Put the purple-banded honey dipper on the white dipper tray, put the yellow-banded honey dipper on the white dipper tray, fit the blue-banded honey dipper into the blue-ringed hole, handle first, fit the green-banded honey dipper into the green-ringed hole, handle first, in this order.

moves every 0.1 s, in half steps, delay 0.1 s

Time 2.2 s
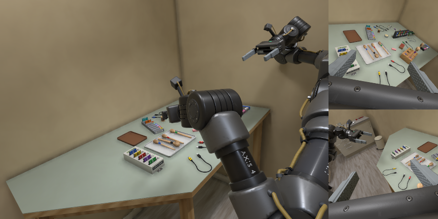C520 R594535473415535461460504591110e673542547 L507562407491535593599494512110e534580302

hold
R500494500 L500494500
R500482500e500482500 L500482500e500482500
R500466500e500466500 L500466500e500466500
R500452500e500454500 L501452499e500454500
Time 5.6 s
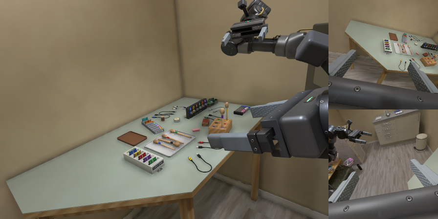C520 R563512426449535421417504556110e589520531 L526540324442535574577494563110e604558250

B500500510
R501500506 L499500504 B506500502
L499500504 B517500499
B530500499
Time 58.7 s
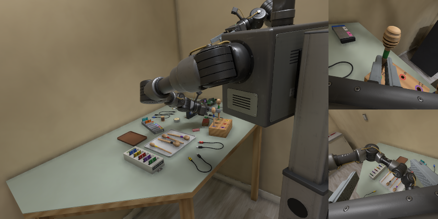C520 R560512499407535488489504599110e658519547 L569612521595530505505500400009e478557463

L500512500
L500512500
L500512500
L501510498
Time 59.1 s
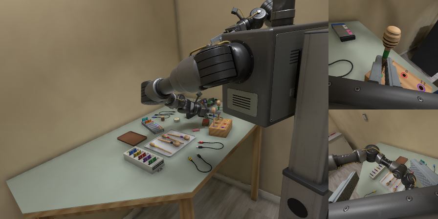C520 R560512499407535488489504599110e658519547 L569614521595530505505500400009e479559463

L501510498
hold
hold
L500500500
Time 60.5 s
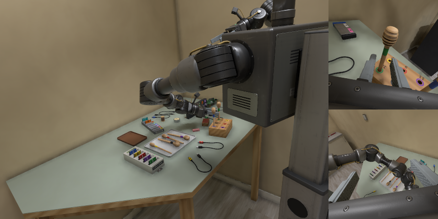C520 R560512499407535488489504599110e658519547 L564614521595531505505500400031e478558462

L448474490507494523500
L462478487509492533500
L473480488510492535500
L475482487511492538500
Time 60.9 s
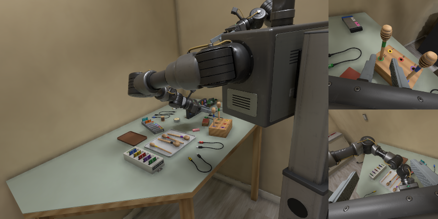C520 R560512499407535488489504599110e658519547 L554608518586549513510509401031e466543458

L475484487511490538500
L475484487511490538500
L474482489511490538507
L476480489514490537500
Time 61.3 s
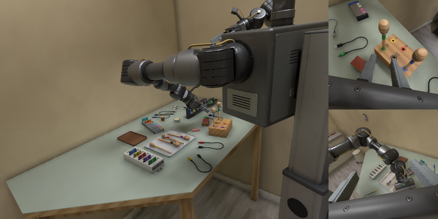C520 R559512499407535488489504599110e658519547 L548605516568569524513520403031e463529456

L477482487514490537518e503436503
L475480487512490536500e513432510
L474478489511490538510
L474480488512490536500
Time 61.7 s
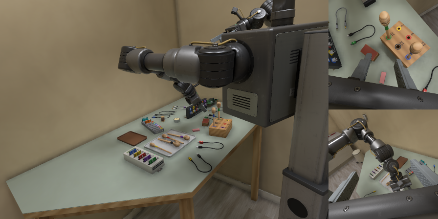C520 R560512499407535488489504599110e658519547 L543601513546581535513533407059e465516458

L474480488514488537510
L475478487514488537500
L475478487514490537511
L475478487514490537500
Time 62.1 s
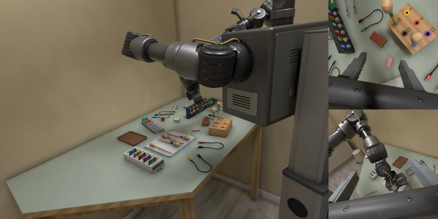C520 R560512499407535488489504599110e658519547 L539597511525586545511544411076e469507461

L476478489513490534510
L480480491511490529500
L487488494507494519500
hold
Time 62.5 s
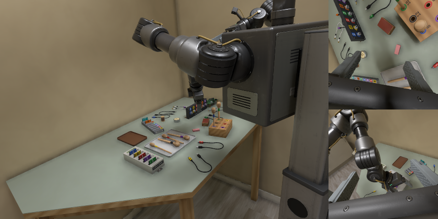C520 R560512499407535488489504599110e658519547 L534592509503584554506554416090e482496467

L496500498
hold
hold
hold
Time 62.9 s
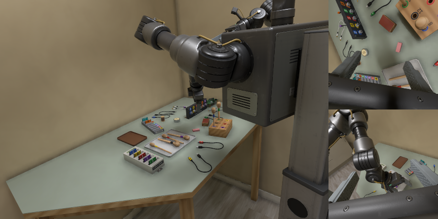C520 R559512499407535488489504599110e658519547 L533592509501584555505555416090e485494468

hold
hold
hold
hold
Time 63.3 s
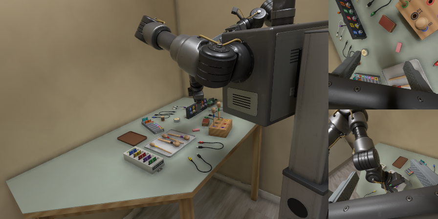C520 R560512499407535488489504599110e658519547 L534592509501584555505554416090e485494468

hold
hold
hold
hold
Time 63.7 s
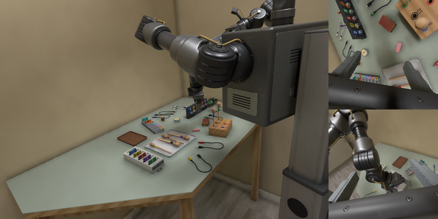C520 R560512499407535488489504599110e658519547 L534592509501584555505554416090e485494468

hold
hold
hold
hold
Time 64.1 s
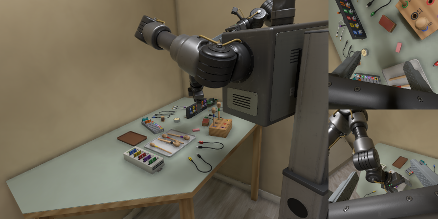C520 R560512499407535488489504599110e658519547 L534592509501584555505554416090e485494468

done
